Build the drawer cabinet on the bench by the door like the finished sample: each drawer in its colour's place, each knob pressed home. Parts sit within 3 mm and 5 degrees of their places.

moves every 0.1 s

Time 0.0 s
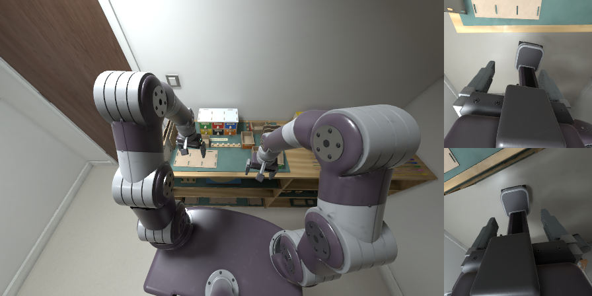C553 R547653325500600500598500480094e553540283 L471649350500600499598500480094e468539304

R500499499 L500499499
B503503502
B510509506
B519519512
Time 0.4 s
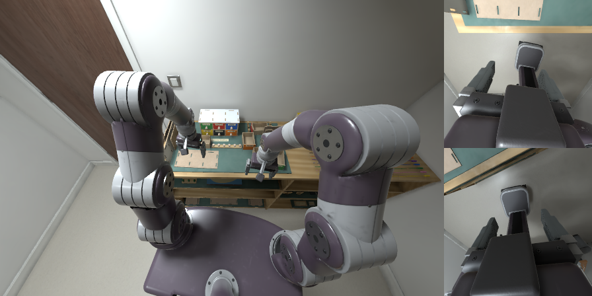C553 R546653326499600500598501480094e553540284 L470649351499600500598501480094e468539306

B528529518
B535537522
B540542526
B544545528
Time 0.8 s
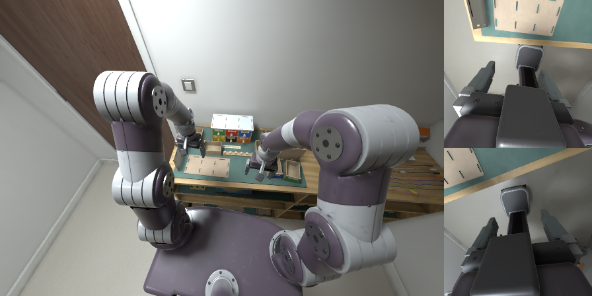C553 R547653325500600500598500480094e555540280 L470649350500600499598500480094e470539302

B545547529
L501499498 B543545528
B540542526
B534535522
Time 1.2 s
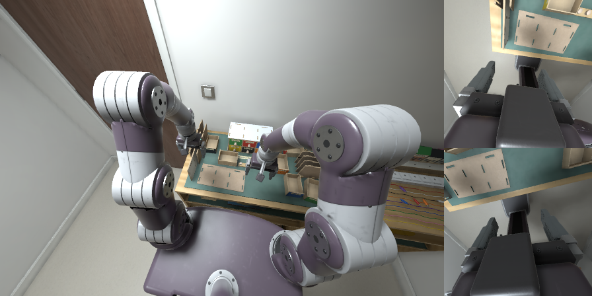C554 R547653325500600500598500480094e555540279 L471649349500600499598500480094e471539301

B527528518
B519519512
B510509506
hold
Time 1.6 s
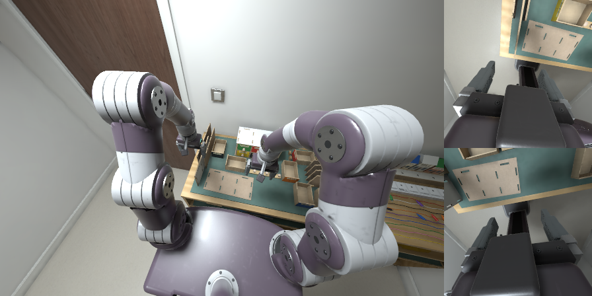C554 R548653324500600500598500480094e555540281 L472649349500600499598500480094e470539302

hold
hold
hold
R498500502
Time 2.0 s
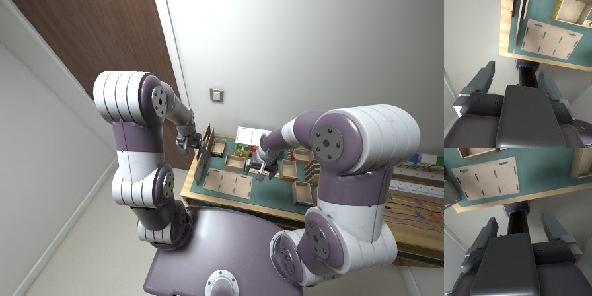C553 R547653326500600500598500480094e553540284 L471649350500600499598500480094e468539305

hold
hold
hold
hold
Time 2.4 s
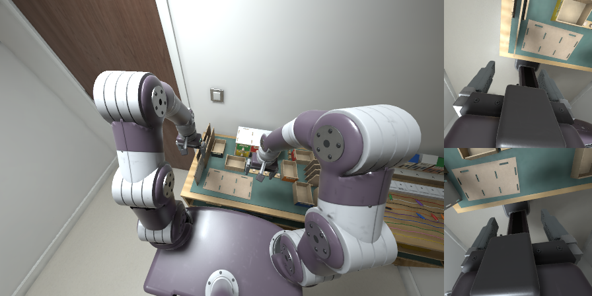C553 R547653325500600500598500480094e553540283 L471649350500600499598500480094e468539304

R500496499e500497501 L500496499e500497501
R500489500e500490501 L500489500e500490501
R500481500e500482500 L500481500e500482500
R500476499e500478498 L500476499e500478499
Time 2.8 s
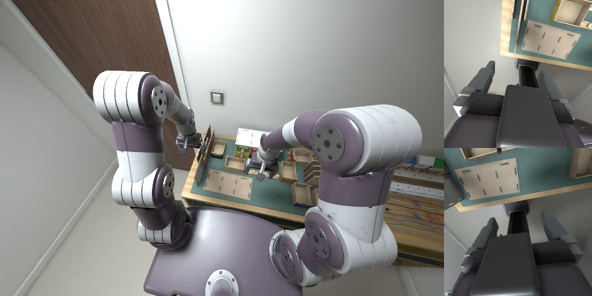C553 R547653325500600500598500480094e553541283 L471649350500600499598500480094e468540304

R500476498e500477499 L500475498e500478499
R501480498e500479502 L501479497e500479501
R501488498e500486503 L501487498e500486503
R500495499
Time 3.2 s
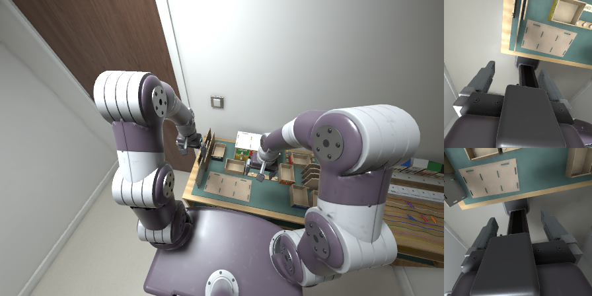C553 R547654325500600500598500480094e553540284 L471649350500600499598500480094e468540305

hold
R500499499
L500499499
hold
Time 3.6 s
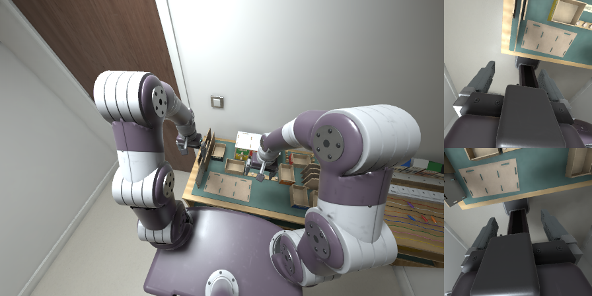C553 R547653325500600500598500480094e553540283 L471649350500600499598500480094e468539304

B501504500
B503514500
B506524500
B506526500
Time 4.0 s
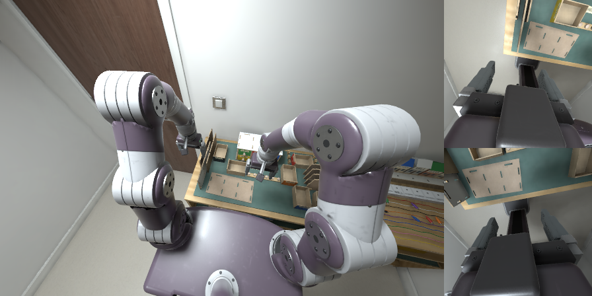C553 R546653326499600500598501480094e552540284 L470649350499600499598501480094e467539305

B504516500
hold
hold
hold
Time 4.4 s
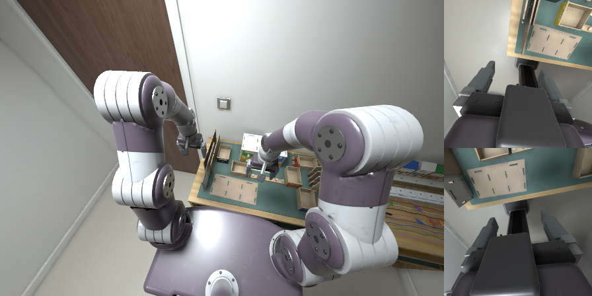C553 R548653325500600500598500480094e554540282 L472649349500600499598500480094e469539304

hold
hold
L493501502
hold
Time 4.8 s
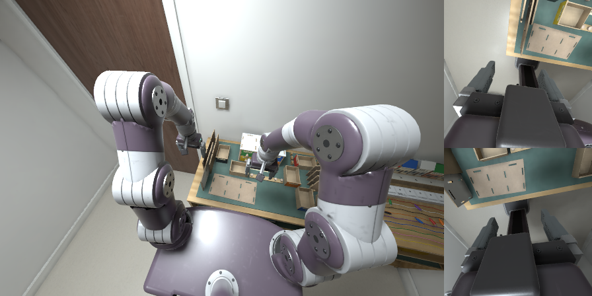C553 R547653325500600500598500480094e553540283 L471649350500600499598500480094e469539304

hold
hold
hold
R522500502499507500500 L505512516499500500460
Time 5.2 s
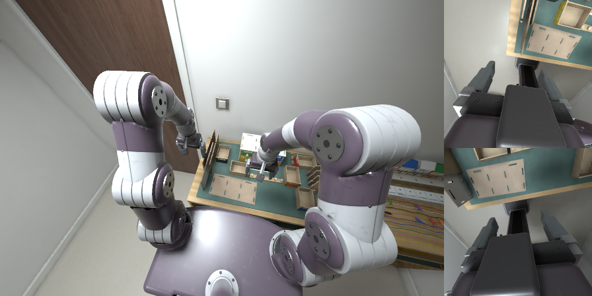C553 R548653325500600500598500479094e553540284 L471649351500600499598500480092e468539305

R541501506497514499500 L507526534497500500460
R550501509497516499500 L509534543497501500460
R551501509497516499500 L510533543498501500460
R551500507498517499500 L510533541499501500476
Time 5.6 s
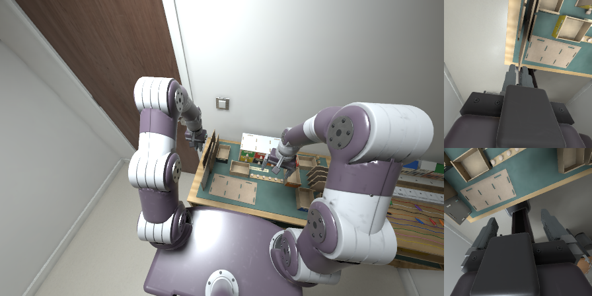C554 R568654328499600495590499457094e561542286 L474663368500600494598499479013e470552322

R550499504499516499500 L510532539
R550499502499516499500 L509532538502500500500
R551499503500516499500 L509533539503500500500
R551499504500516498500 L509534540504501500500
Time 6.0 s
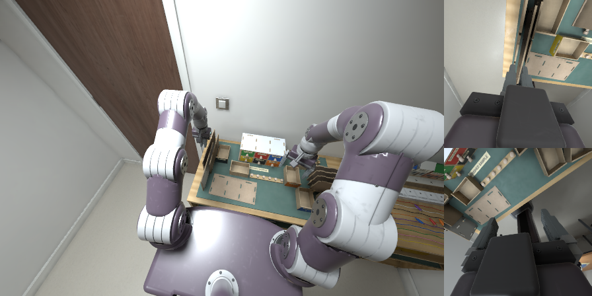C553 R589654331498600495578498437094e572544290 L478677385499600495598500478013e473568337

R551499504501516498500 L510534540
R551499503501515499500 L509531537503500499500
R551499502502515499500 L508528534504500499500
R552498501503515498500 L507524529
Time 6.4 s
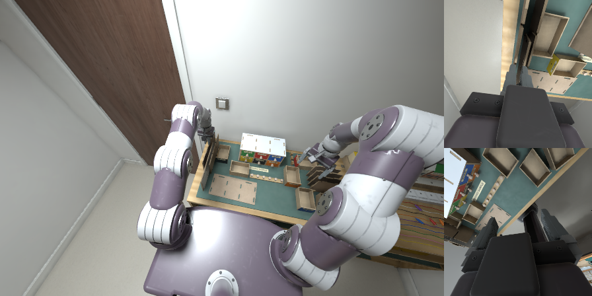C554 R611654332498600497562499421094e582548290 L481691400500600498598500478013e475588345

R548497500503514498500 L506520523
R530498499502509498500 L503512513
hold
R501499499500501499500
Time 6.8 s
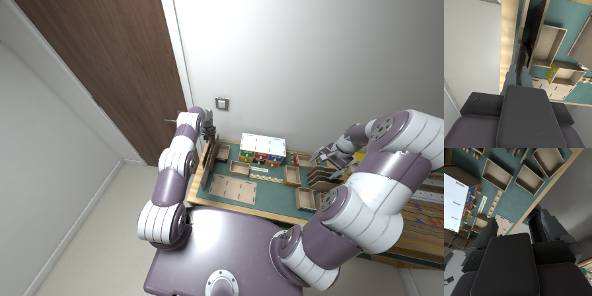C554 R621654332499600500553500415094e588550290 L482695405500600499598500478013e475598348

hold
hold
R499499500
hold
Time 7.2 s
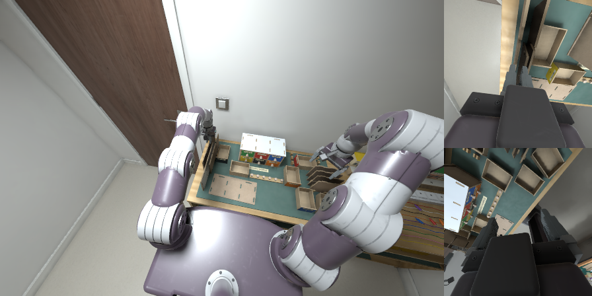C553 R621654333499600499553500415094e588550291 L483695405500600500598500478013e476598348

L500499499
hold
hold
L496511500500501500500
L494521502
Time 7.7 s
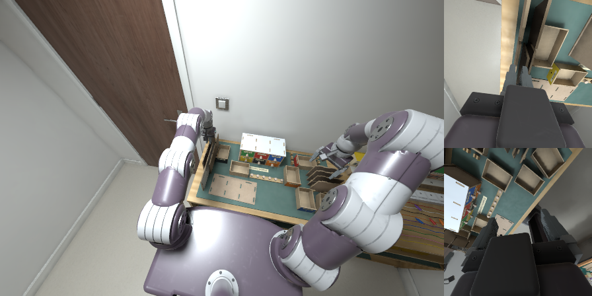C553 R621654333499600500553500415094e588550291 L482698406500600499597500477013e475600349

L496518502
L498506500
hold
hold
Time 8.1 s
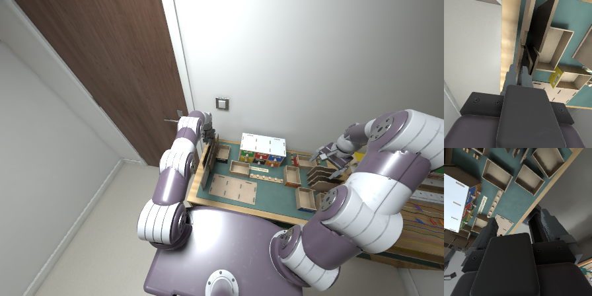C554 R621654332499600499553500415094e588550291 L481701406500600499597500477013e475604349

hold
hold
hold
L499499499
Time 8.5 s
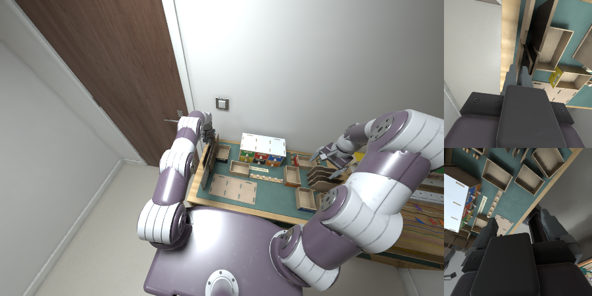C553 R621654333499600499553500415094e588550291 L481701406500600499597500477013e475604349

hold
hold
L499500499
L499502499
L500503499
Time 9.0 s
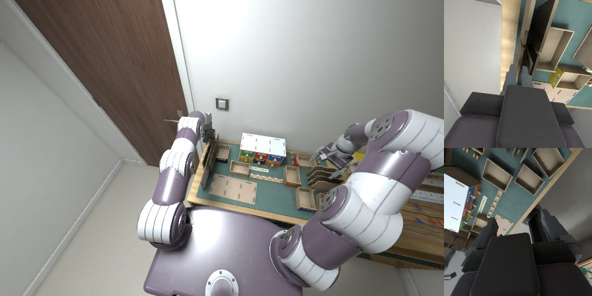C553 R621654333499600500553500415094e588550291 L481702406500600499597500477013e475605349

L500504499
L500504499
L500504499
L500503499
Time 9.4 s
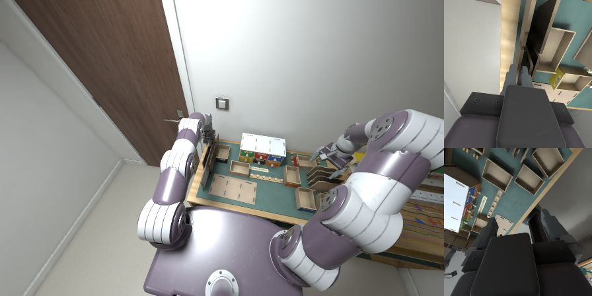C553 R621654333499600499553500415094e588550291 L481704406500600499597500477013e475607349

L499504499
L499503499
hold
hold
hold
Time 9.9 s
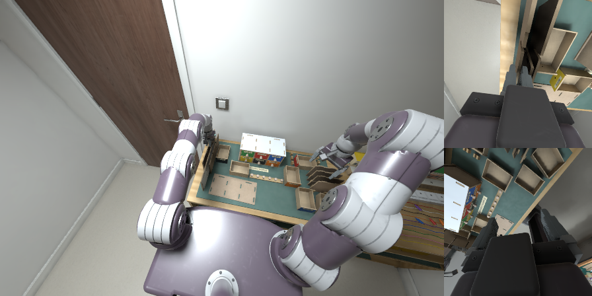C553 R621654333499600499553500415094e588550291 L481705406500600499597500477013e475608349

L500506498
L500512498500500500487
L499510499
hold
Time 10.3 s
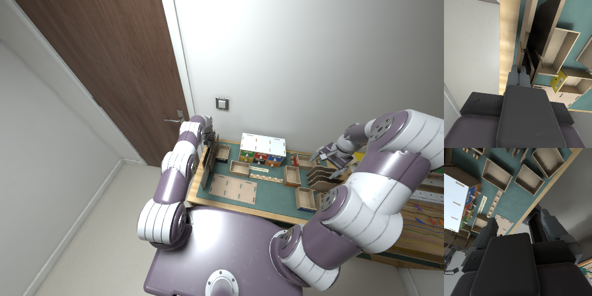C553 R621653333499600500553500415094e588550291 L481708407500600499597500477006e475611350

hold
hold
hold
hold
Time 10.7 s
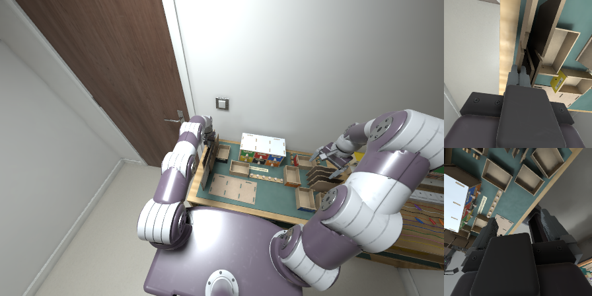C553 R621654333499600500553500415094e588551292 L481708407500600499597500477006e475612350

L499498499
L499491499501501500500
L499478500501503500500
L498466500502505500500
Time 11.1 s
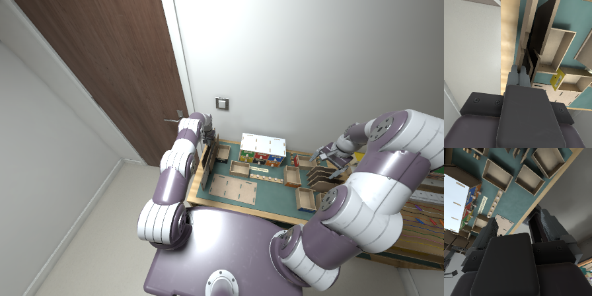C554 R621654332499600499553500415094e588550290 L481702406500600500597500474006e475606348

L497454499504507501500
L497446499506510501500
L500442498506512501500
L503443495505514502500
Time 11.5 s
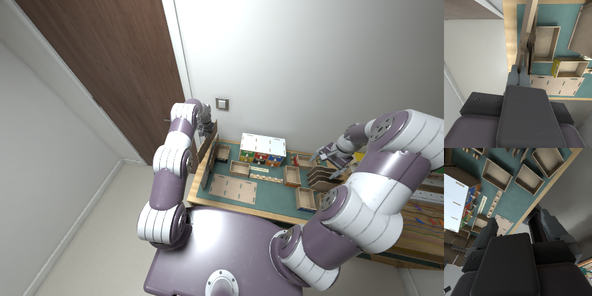C553 R621653333499600499553500415094e588550291 L481681406499600509592504460006e475586345

L511447489504516502500
L520453481502518500500
L530465472500521499500
L538477466498522499500
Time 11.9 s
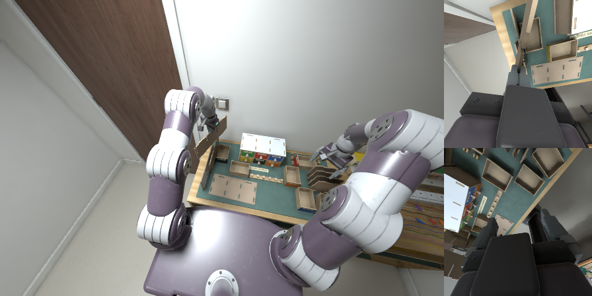C553 R621653333499600499553500415094e588550291 L491664398502599512577506437006e478568336

L542488463497522499500
L544496462496521499500
L543503461495521499500
L540509461496521500500
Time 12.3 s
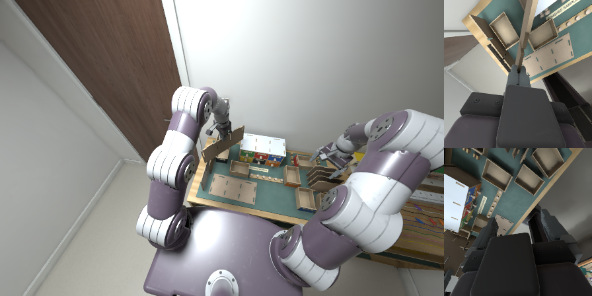C553 R621654333499600499553500415094e588550291 L509663382505600505554501416006e486562329

L535519461496524501500
L529528463497525502500
L523536465498526502500
R499499499 L518540467498527502500
